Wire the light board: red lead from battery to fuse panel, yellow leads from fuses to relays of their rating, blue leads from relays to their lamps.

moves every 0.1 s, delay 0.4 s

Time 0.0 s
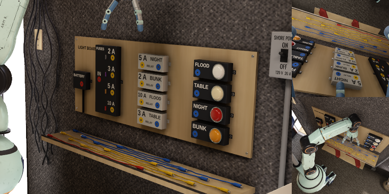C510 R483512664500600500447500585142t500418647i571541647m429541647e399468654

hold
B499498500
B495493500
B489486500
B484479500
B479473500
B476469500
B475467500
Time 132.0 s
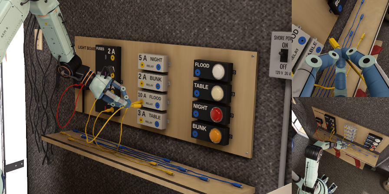C510 R481579687585552498455572447000t500496647i505504649m495504648e403480643

R499464531493485498500
R503470529494488499500
R507479525496491499500
R509487520498493499500
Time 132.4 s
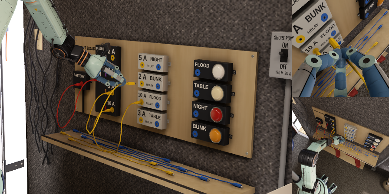C510 R476561699585550517477564427000t500496647i505504649m495504648e394472633

R507495511
R503498503500499500500
hold
hold
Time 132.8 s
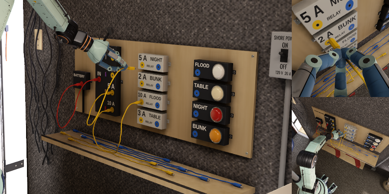C510 R478550711582551527491558419000t500496647i505504649m495504648e392471630

hold
hold
hold
hold
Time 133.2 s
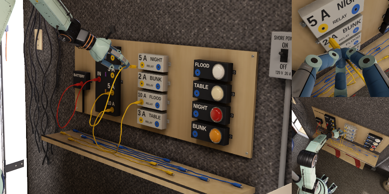C510 R479549713582551528492558419000t500496647i505504649m495504648e393471631

hold
hold
hold
R505500505503502497500
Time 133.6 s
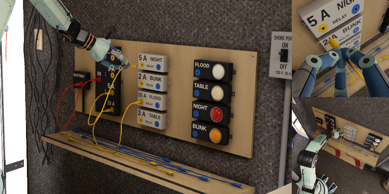C510 R479549713582551528492558419000t500497647i505504649m495504648e393471631

R509500510506503494500
R509500511504502495500
R507500507
R505500504
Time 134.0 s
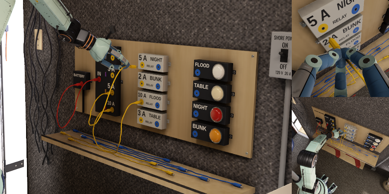C510 R479549713582550528492558419000t500497647i505504649m495504648e393471631

R503499503
R502500502
R502500501
R502500501
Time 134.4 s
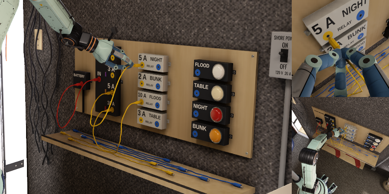C510 R483549717585544528493563422000t500497647i505504649m495504648e395474635

R502500502
hold
hold
hold
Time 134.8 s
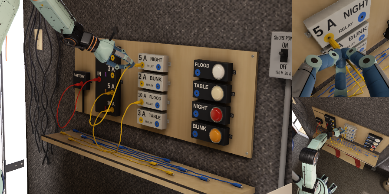C510 R483548718585544528493563422000t500497647i505504649m495504648e396474636

hold
hold
hold
hold
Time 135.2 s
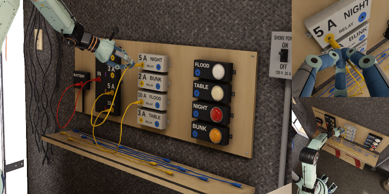C510 R484548718585544528493563422000t500497647i505504649m495504648e396474636

hold
hold
hold
hold
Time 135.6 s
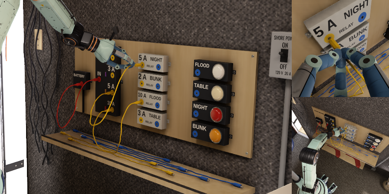C510 R484548718585544528493563422000t500497647i505504649m495504648e396474636

R504500504
R506500507
R508500508t500541462i454472437m546472438
R508500508t500538466i456473444m544473445
R509501509t500535471i458474451m542474452
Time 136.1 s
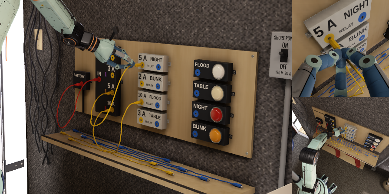C510 R484548718585544528493563422000t500497647i505504649m495504648e396474636

R510501510t500532475i460475458m539475459
R508501507t500529479i463477464m536477465
R507500505t500525483i467479470m532479471
R504501502t500521486i471481475m528481476
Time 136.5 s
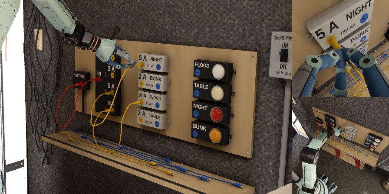C510 R484548719585544528493562422000t500497647i505505649m495505648e397475638

R500501498t500518489i476483481m524483482
R498501497t500514492i481486486m519486487
R498501497t500513493i482488488m517488489
R498500498t500515492i481488487m519488488
